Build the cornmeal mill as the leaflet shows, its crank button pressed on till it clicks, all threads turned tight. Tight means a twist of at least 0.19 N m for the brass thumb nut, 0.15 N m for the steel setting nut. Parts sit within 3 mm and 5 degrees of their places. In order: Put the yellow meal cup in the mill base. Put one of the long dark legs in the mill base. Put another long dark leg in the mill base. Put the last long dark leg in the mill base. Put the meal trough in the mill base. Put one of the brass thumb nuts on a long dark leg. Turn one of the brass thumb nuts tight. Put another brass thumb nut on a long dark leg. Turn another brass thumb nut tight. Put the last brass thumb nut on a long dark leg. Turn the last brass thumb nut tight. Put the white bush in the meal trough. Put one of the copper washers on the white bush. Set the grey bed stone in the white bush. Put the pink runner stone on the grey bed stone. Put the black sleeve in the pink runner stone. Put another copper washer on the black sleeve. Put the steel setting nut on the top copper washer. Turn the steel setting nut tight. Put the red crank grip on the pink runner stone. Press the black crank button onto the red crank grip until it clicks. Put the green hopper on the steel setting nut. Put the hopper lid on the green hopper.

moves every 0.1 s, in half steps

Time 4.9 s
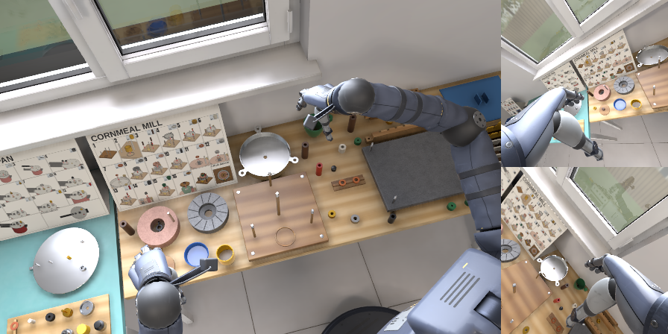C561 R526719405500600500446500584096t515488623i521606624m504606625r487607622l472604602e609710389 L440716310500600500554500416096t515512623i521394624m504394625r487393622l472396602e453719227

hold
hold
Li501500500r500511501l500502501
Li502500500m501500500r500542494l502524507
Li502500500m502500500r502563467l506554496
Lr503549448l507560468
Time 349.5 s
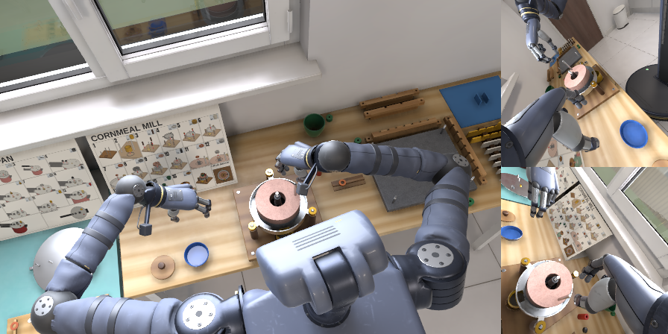C561 R512757389499600503423497564032t515523625i523570625m507570625r490541565l479539560e608735372 L438770366500600500402500481070t515496625i523410626m507411626r490460566l479461560e382715292

R585534542498526499500i500502500
R579552540498526499500
R572564537500528500500
R565572532500528500500
R560578528498526499500
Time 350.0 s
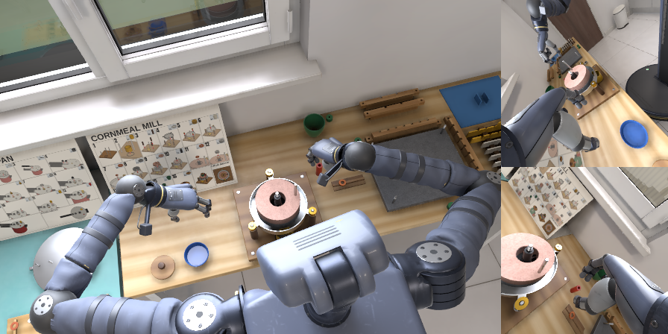C561 R533771399499600502442498582036t515521625i523572625m507572626r490541565l479539560e625738359 L438769366500600500402500480070t515496625i523410626m507411626r490460566l479461560e382714292

R556582527498526499500
R552586526500528500500
R549588524500528500500
R545590523501526498500e507520475
R541592522501526498500e501522479
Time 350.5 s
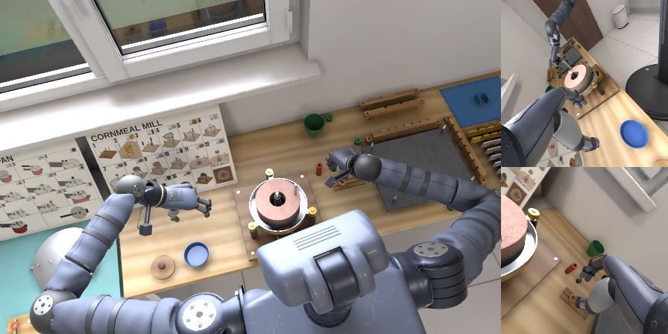C561 R547795406500600501464499593036t515521625i523572625m507572626r490541565l479539560e631743350 L438769366500600500402500480070t515496625i523410626m507411626r490460566l479461560e382714292

R534584517500524500500
R524564511500520500500
R514538507500512500500
R506516502
hold
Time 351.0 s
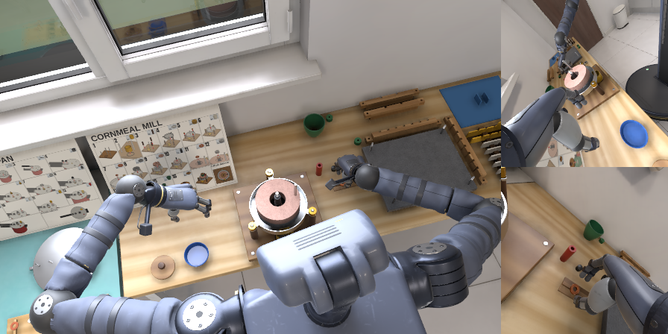C561 R553810409500600500479500598036t515521625i523572625m507572626r490541565l479539560e629748347 L438769366500600500402500480070t515496625i523410626m507411626r490460566l479461560e382714292

hold
hold
R499508502
R499518502
R500528500
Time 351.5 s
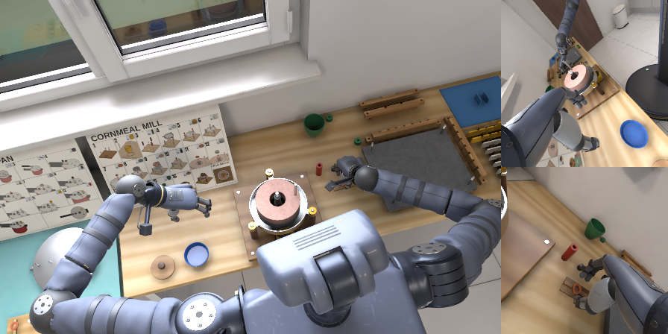C561 R553812409500600500478500598036t515521625i523572625m507572626r490541565l479539560e629749347 L438769366500600500402500480070t515496625i523410626m507411626r490460566l479461560e382714292

R498532499
R499528497
R501516498
R502506501
hold
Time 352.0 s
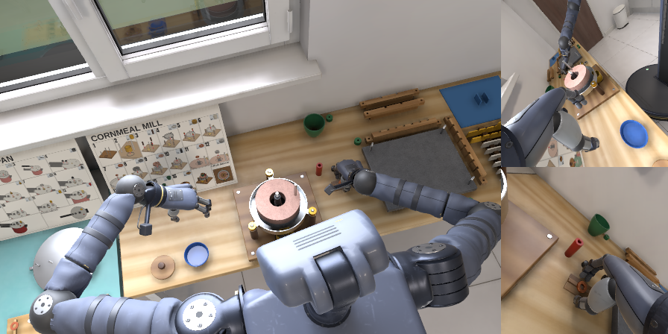C561 R553817409500600500478500598036t515521625i523572625m507572626r490541565l479539560e628752346 L438769366500600500402500480070t515496625i523410626m507411626r490460566l479461560e382714292

hold
Rt500506500i500496500m500495500
Rt500507500i500495500m500494500
Rt500506500i500495500m500494500
Rt500505500i500495500m500495500
Rt500502499i500499500m500498499
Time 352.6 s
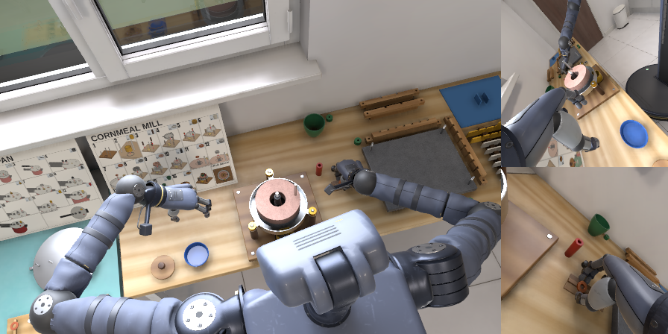C561 R553817409500600500478500598021t515529625i523565625m507565626r490541565l479539560e628752346 L438769366500600500402500480070t515496625i523410626m507411626r490460566l479461560e382714292

Rt501509498i500496499m499495498r500500499l500501499
Rt501516495i499493498m499492497r500500497l500500497
Rt501519494i499491497m499490496
Rm500490496r500500497l501500497
Rt500516495r500500497
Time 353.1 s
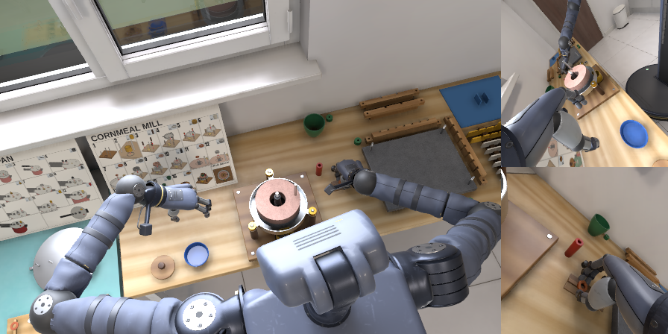C561 R553817409500600500478500598016t516532624i524563624m506563625r490541562l479539556e628752346 L438769366500600500402500480070t515496625i523410626m507411626r490460566l479461560e382714292

Rt500515495i499493498l501501498
Rm500492497r500500497l500500498
Rt500514496i499494499l500500498
R500498500t500511497i499495499m500494498r500501497l500500498
R500486500t500510497m500495498l500501498
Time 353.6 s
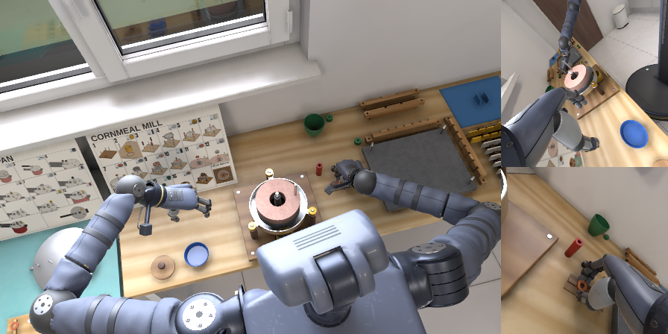C561 R553817409500600500478500598016t515532624i524564625m506563625r490541558l479540553e628751346 L438769366500600500402500480070t515496625i523410626m507411626r490460566l479461560e382714292

R500470500t500508498i499496499m500496499
R498448499500494500500t500506498i499498499m500497499r499501499l500501499
R492428497500486500500t500504499m500498499l500501499
R486410493500482500500t500503499i500499499l500501500e519456518
R479398488500478500500t500505499i500497500m500497499r500500501
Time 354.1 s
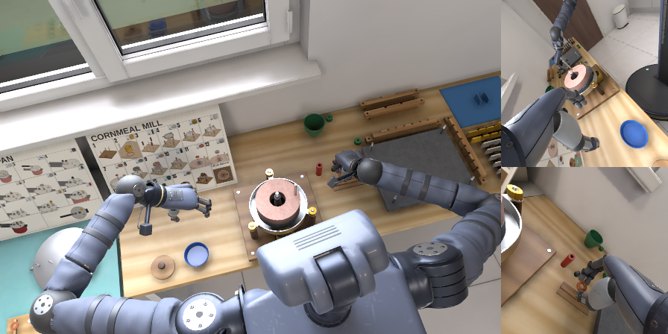C561 R551798408500600501468499595017t515532624i524564625m506563625r490542557l478541552e631744348 L438769366500600500402500480070t515496625i523410626m507411626r490460566l479461560e382714292

R469396485498478499500t501508498i499496499m500495499r500501500
R458400480498478499500t501511497i499494499m500494498
R448406474500478500500t501510497i499495498m500495498r500501499l500500499
R438412471499478502500t501508498i499497499m500496499
R431422466497478501500t501506498m500497499
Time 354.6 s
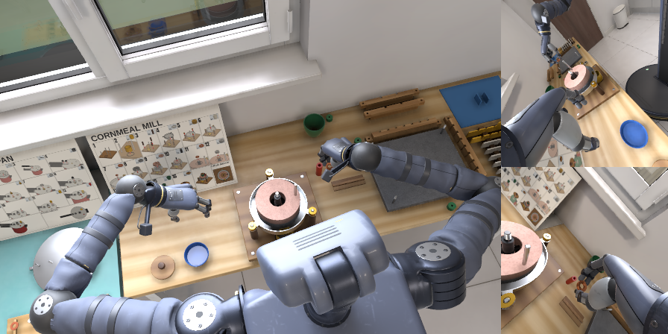C561 R537772401500600500449499586017t515532624i523564625m507563625r490543556l478541551e628738357 L438769366500600500402500480070t515496625i523410626m507411626r490460566l479461560e382714292

R424430464498478499500
R416440461500478500500t500505499e434492557
R411452457500476500500t500508498i500496499
R407470453500476500500t500510497i500495499m499495498
R405488452500478500500
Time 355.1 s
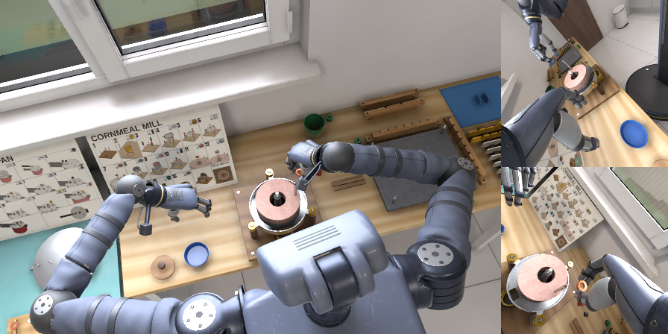C561 R513760390500600500432500573017t515532624i524564625m506563625r490543556l478541551e609737371 L438769366500600500402500480070t515496625i523410626m507411626r490460566l479461560e382714292

R410518456500478500500t500509498
R422544463499480502500t500508498i499496499m500496498
R451556476499484502500t500507498
R479552488499488502500t500506498i499497499m501497499
R495532496500492500500t500506499
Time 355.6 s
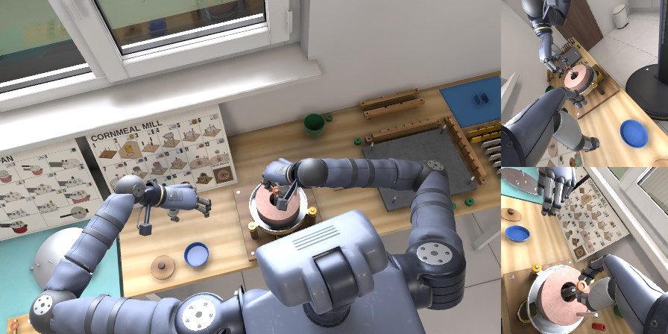C561 R499771383500600500421500561017t515531624i523564625m506563625r490543556l478541551e596744373 L438769366500600500402500480070t515496625i523410626m507411626r490460566l479461560e382714292

hold
Rt501508498i499496499
Rt501507498i499497499
Rt500504499i500498500m500499500
R502504501t500503499i500499499r500499501l501500501
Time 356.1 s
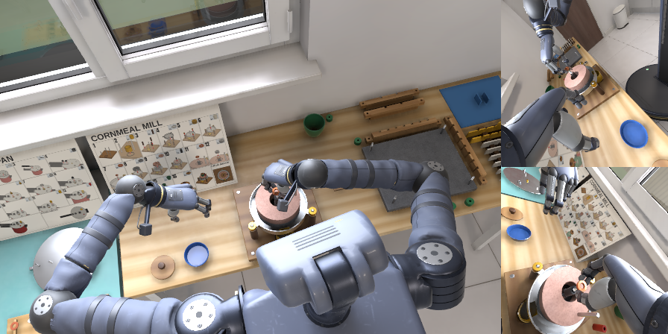C561 R499772383500600500421500561018t515531624i523564625m507563626r490543556l478541551e596745373 L438769366500600500402500480070t515496625i523410626m507411626r490460566l479461560e382714292

R502510501r500499502l501499502
R501514498t500502499r500499503
R501520498t500505499i499497500m500497499l501499502
R500526500t501509498i499495500m499495498
R500530500t501515496i499493499m499493497r500501499l500501499
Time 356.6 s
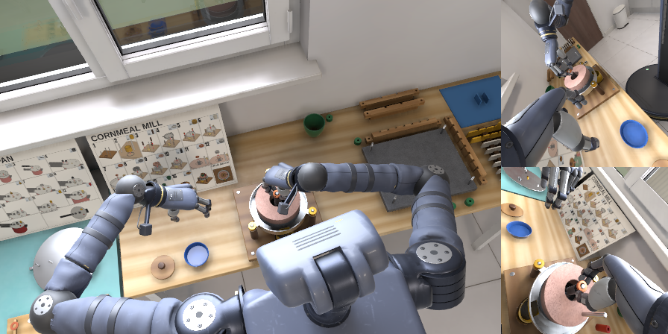C561 R499777383500600500421500561017t515531624i523563625m506563625r490542559l479540554e597747371 L438769366500600500402500480070t515496625i523410626m507411626r490460566l479461560e382714292

R500524500t501513496r500501498e507506494
R500516500t501510497i499495498m500495498r500501497l500501498e505500498
Rt501507499i500496499m500496499 L500500500
Rt500505499i500497499m500497499
Rt500504499i500498499m500498499r500500501l500500501
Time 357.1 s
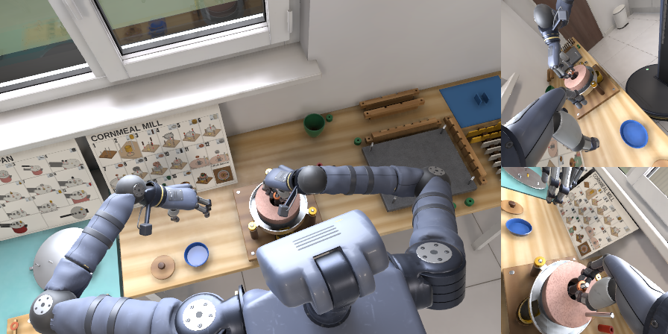C561 R499780383500600500421500561017t515531624i524563625m506563625r490543557l478541552e598748370 L438769366500600500402500480070t515496625i523410626m507411626r490460566l479461560e382714292

Rt500503499r500499502
Rt500503499i500499500r500499503l501499502
Rt500502500i500499500m500499500l500500501
Rt500501500i500499500r500500499
R500498500t500499500i500501500m500501500l500501499
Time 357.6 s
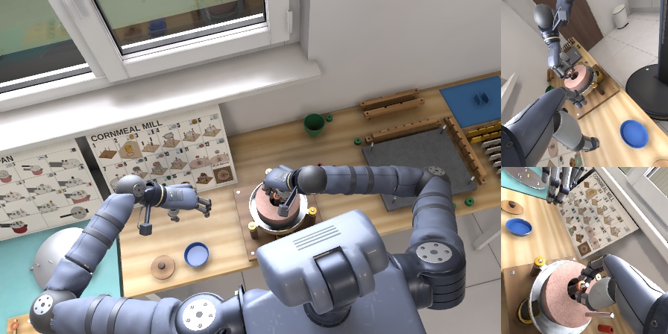C561 R499780383500600500421500561019t515530625i524564625m506563626r490542559l478541553e598748370 L438769366500600500402500480070t515496625i523410626m507411626r490460566l479461560e382714292

R500488500t500498500i500502500m500502500
R503472499t500497500i500504500m500504500r500501499l500500499
R504452500t500496500i500505500m500505500
R509436499500498500500t500494500i500505500m500506500r500499503l500500502
R529426498500492500500r500498504l501497503
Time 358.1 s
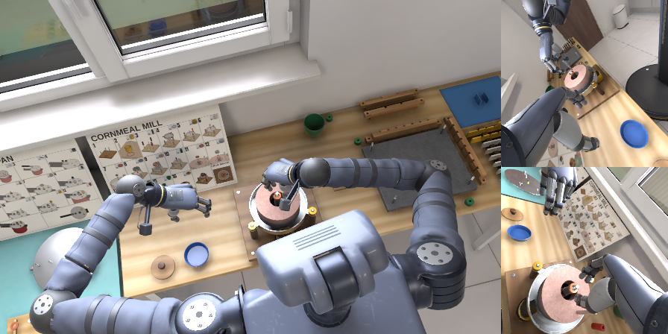C561 R501768382500600500420500560031t514524625i524570625m506570626r490542559l478541553e597744373 L438769366500600500402500480070t515496625i523410626m507411626r490460566l479461560e382714292

R553428496500486500500i500502500r500499503l501499503
R577444494500484500500t501496500i500504501m500504500r500500502
R593468491500484500500r500500502l500500502
R597496491500484500500i500503500
R595520490498484499500t500499500r500500502l500500502
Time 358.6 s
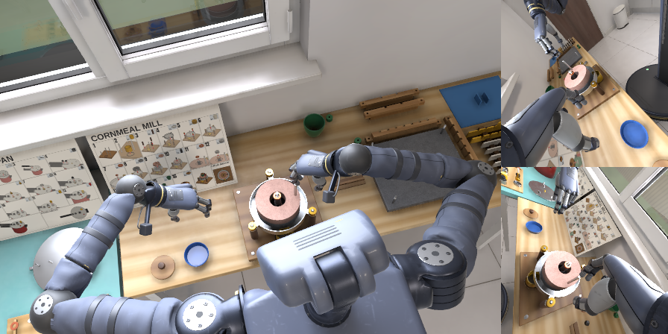C561 R523759381500600501412499547040t515519625i524574626m506574626r490541563l478539557e619735366 L438769366500600500402500480070t515496625i523410626m507411626r490460566l479461560e382714292

R590540493498484499500r500500502
R584554492498484499500l500500502
R575566493500484500500r500500502
R569574493500484500500
R563580496500484500500r500499501l501499501
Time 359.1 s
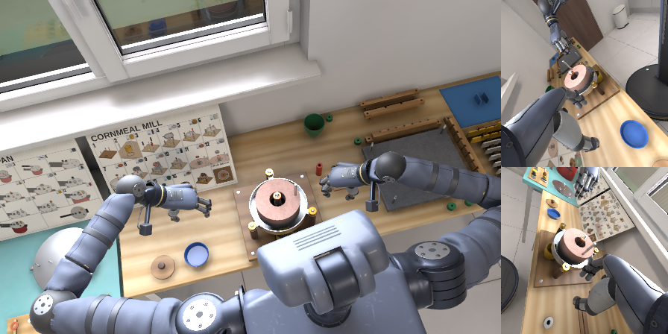C561 R544776379500600500406500533040t515519625i524575625m506575626r490541566l478539559e641729345 L438769366500600500402500480070t515496625i523410626m507411626r490460566l479461560e382714292

R557584495500484500500
R550588497500484500500
R544590497500484500500
R539592497500484500500
R536590496500486500500
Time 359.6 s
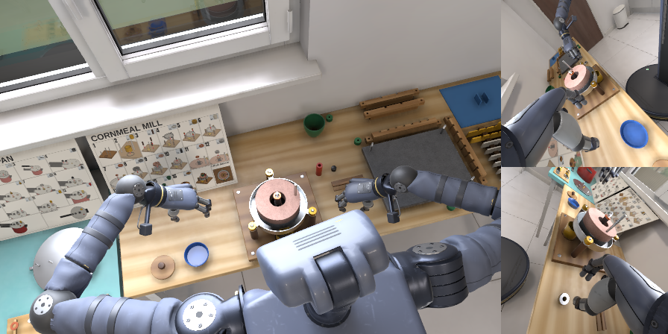C561 R557801378499600500402499519040t515519625i524575625m506575626r490540566l479539560e646728337 L438769366500600500402500480070t515496625i523410626m507411626r490460566l479461560e382714292

R525576496500488500500e496514500
R516554497501490498500
R508526501
R503508499
hold
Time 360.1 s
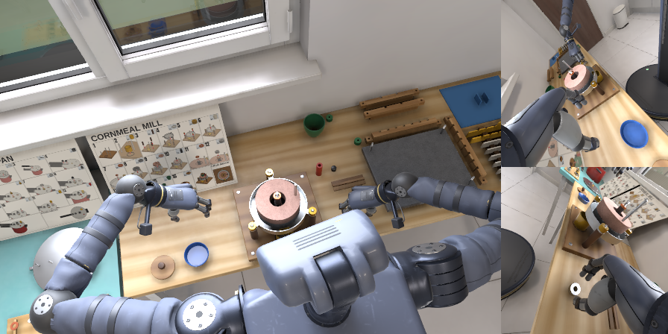C561 R560811377500600500401500513040t515519625i524575625m506575626r490540566l479539560e645731337 L438769366500600500402500480070t515496625i523410626m507411626r490460566l479461560e382714292

hold
R500508500
R499518502
R498530499
R498536499
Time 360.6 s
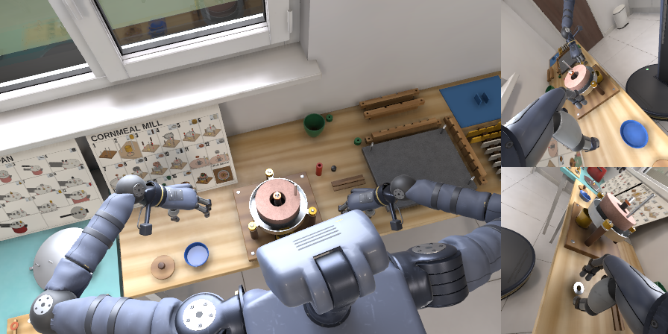C561 R560815377500600500401500513040t515519625i524575625m506575626r490540566l479539560e644733337 L438769366500600500402500480070t515496625i523410626m507411626r490460566l479461560e382714292

R500528500
R502516501
R500508500
hold
hold
Rt500505500i500496500m500495500
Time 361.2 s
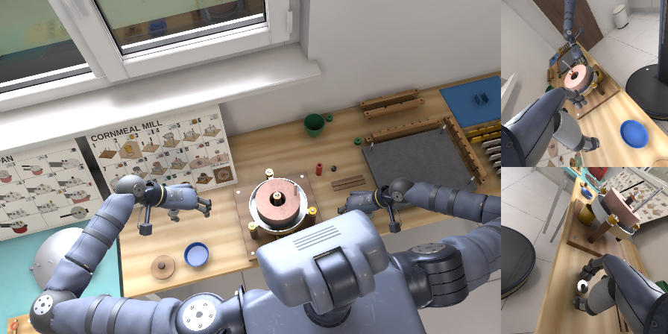C561 R560819377500600500401500513041t515519625i524575625m506574625r490540566l479539560e643735337 L438769366500600500402500480070t515496625i523410626m507411626r490460566l479461560e382714292

Rt500508500i500492500m500492500
Rt501517497i499492499m500492498r500500499l500501499
Rt503532489i498485496m500485494r500500497l500500497
Rt505540481i497480493m499480491l501500497
Rt504535483i498480493r500500497l501500497
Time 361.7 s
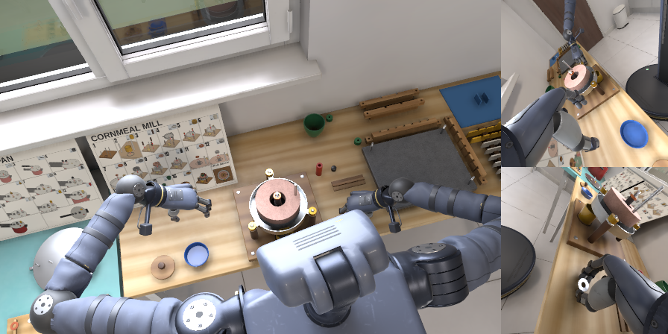C561 R560819377500600500401500513019t516533623i523567625m506566624r490540563l479539557e643735337 L438769366500600500402500480070t515496625i523410626m507411626r490460566l479461560e382714292

Ri498479493r500500497l501501497
Rr500500497
Rt503531485i497481494m501483493r500500497l500500498
Rt502528488i496484495m501485494r500500497l500500498
Rt501523491i497487496m501488496l500500498
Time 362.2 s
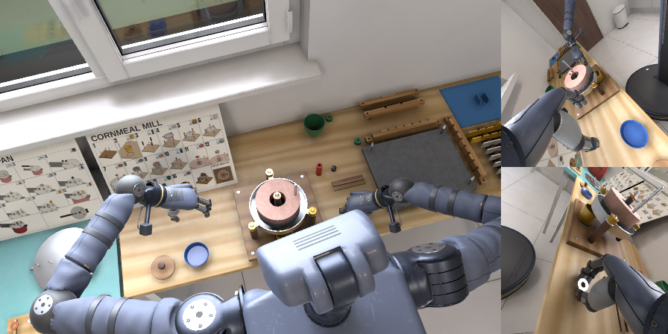C561 R560819377500600500401500513018t516532623i525566625m506565624r491540559l479540553e643735337 L438769366500600500402500480070t515496625i523410626m507411626r490460566l479461560e382714292

R500498500t500517494i497490497m500491497r499501498l500501498
R500486500t500514495i498492497m500492497
R500472500500498500500t500512496i498493498m500493497l500501499
R498452499500490500500t501511496r500501499l500501499
R494434500500480500500t502518494i498490497m500490496
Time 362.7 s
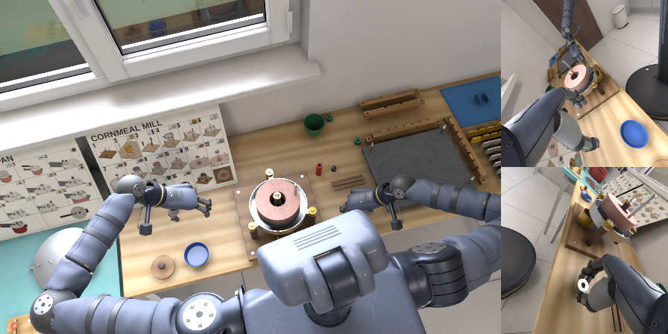C561 R560813377500600500401500510020t515531623i524566625m506566625r490541557l479541551e644733337 L438769366500600500402500480070t515496625i523410626m507411626r490460566l479461560e382714292

R487416501499472502500t502523491i498487496m500488495r500502499
R480406503499466502500t503528489i498485495m499486494
R471404502500464500500t503529488i498484495
R463406503498466499500
R454410504498466499500t502526489i497486495
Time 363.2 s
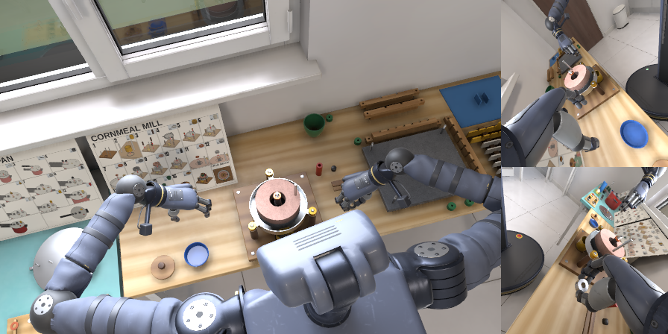C561 R553788378500600500402500480018t516532623i525565625m505565624r490543556l478541551e642729343 L438769366500600500402500480070t515496625i523410626m507411626r490460566l479461560e382714292

R445414505500464500500t502524491i497487496m501488495e456506563
R438420507500464500500t502522491e443504573
R431426507498466499500t502521492i498488496m500489496
R424434508498466499500t502520493i498489497m500490496
R418442508500466500500t501519493
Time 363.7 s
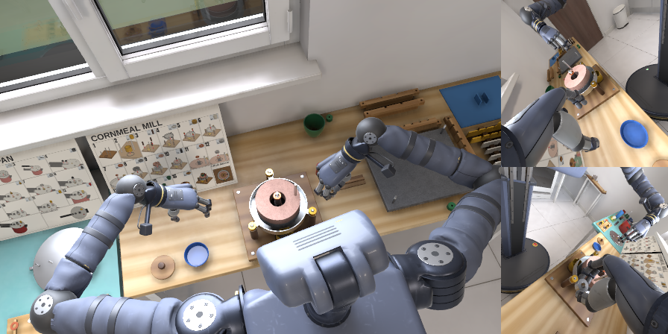C561 R536767380500600500414500449019t516531623i524566625m506565624r490543556l478541551e626731363 L438769366500600500402500480070t515496625i523410626m507411626r490460566l479461560e382714292

R412452508500466500500
R407462509500466500500t501518494i498490497m500491497
R403476509500466500500
R401492508500466500500
R410520507500466500500m500491496e391498530
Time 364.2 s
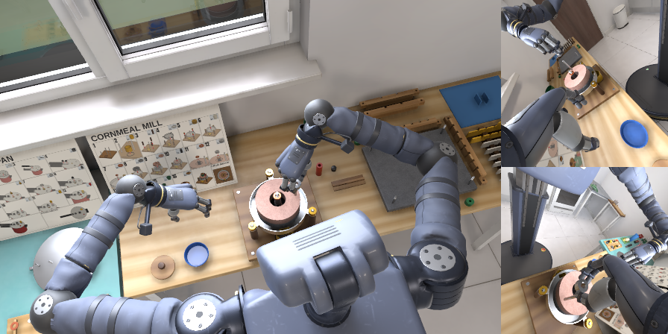C561 R510759382500600499435500424019t515531623i523566625m506565625r490543556l478541551e595731380 L438769366500600500402500480070t515496625i523410626m507411626r490460566l479461560e382714292

R425546507502468501500
R454554504502474501500
R480548501501480503500t502520493i499489496m500490496
R496528500501490503500
Rt502521492
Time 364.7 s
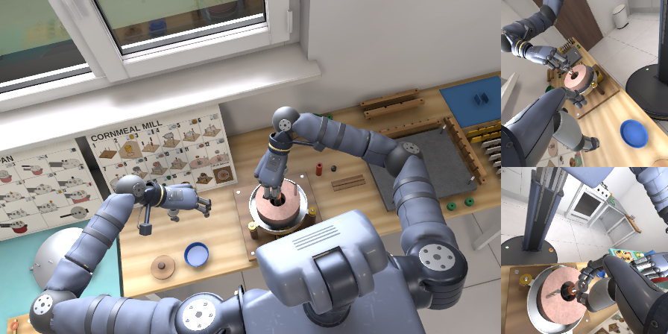C561 R499770383500600500453500412019t515531623i524565624m506565624r490543556l478541551e580734381 L438769366500600500402500480070t515496625i523410626m507411626r490460566l479461560e382714292

R501498498500500500500t502522492i498489497
Rt502523492m500489496
R498500499i497488496
R500504500
R500508500t502521492i498488496
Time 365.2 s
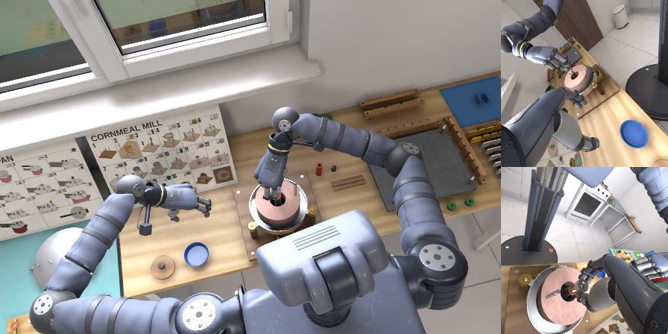C561 R499770383500600500453500411019t515531624i524565625m506565625r490543556l478541551e579734381 L438769366500600500402500480070t515496625i523410626m507411626r490460566l479461560e382714292

R502512501
R500516500
R500518500t502520493i498489497m499490496
R501516498
R501514498
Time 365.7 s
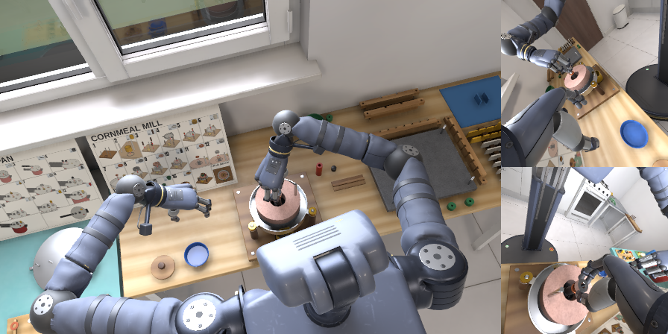C561 R499774383500600500453500412019t516531624i524565625m506565624r490543556l478541551e580736380 L438769366500600500402500480070t515496625i523410626m507411626r490460566l479461560e382714292

R500510500
R499504497t502519494i498490497m500491497
Rt502518494i498491497m500492497
hold
Rm501493497
R498502499500504500500t502523492i498490497m500491497
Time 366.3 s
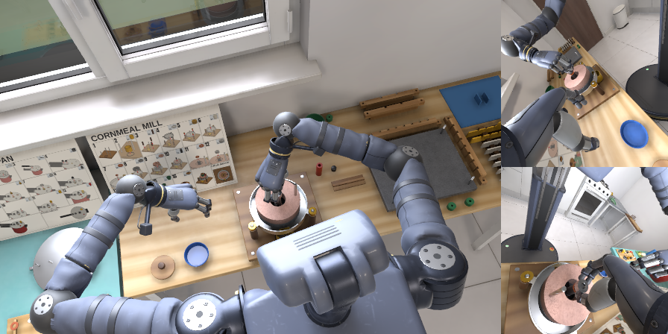C561 R499776383500600500453500412019t516530624i524565625m506564624r490543556l478541551e580736380 L438769366500600500402500480070t515496625i523410626m507411626r490460566l479461560e382714292

R499502497500526500500t504535484i497483494m500485493
R501502498500552500500t504537482i497482493m499484492
R501502498500578500500t504539481i497480493m500482492e569508485
R501502498500596500500
R501502498500602500500
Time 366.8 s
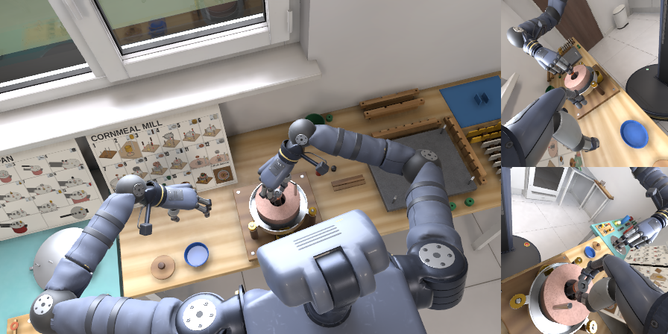C561 R499776383500600500414500449018t515531624i524564625m507564625r490543556l478541551e593738377 L438769366500600500402500480070t515496625i523410626m507411626r490460566l479461560e382714292

R501502496500602500500t505536483i497482493m499483492e555522473
R501502498500600500500t506533485i497485494m498484493e533538469
R499502497500600500500t507529488i497487495m498486494
R499502497500604500500t507528489i497488496m499487495
R499502497500606500500t506527490
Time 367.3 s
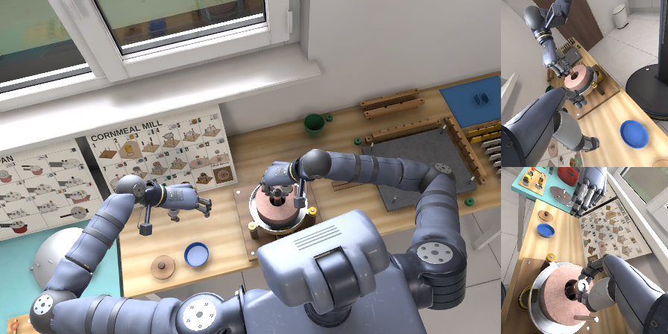C561 R499776383500600500408500540019t514531624i524564625m506564625r490543556l478541551e599746371 L438769366500600500402500480070t515496625i523410626m507411626r490460566l479461560e382714292

R499502497500606500500t505528489
R499502497502604501500e424536498
R499502497502592501500
R498502499500574500500t504525491i498488496m500488495
R498500499499544497500t502511497i499495498m500495498
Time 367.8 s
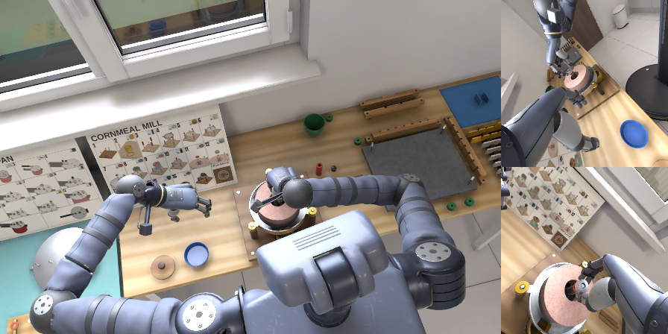C561 R499776383499600500471500596019t514531624i523564625m506565625r490543556l478541551e582755369 L438769366500600500402500480070t515496625i523410626m507411626r490460566l479461560e382714292

R499500497501518498500t500499500i500501500m500501500
Rt500498500i500502500m500502500
Rt501497500i500503500m500503500
Rt501496500i500503500m500503500
R500500500t501492500i500507500m500507500r500500503l500500502
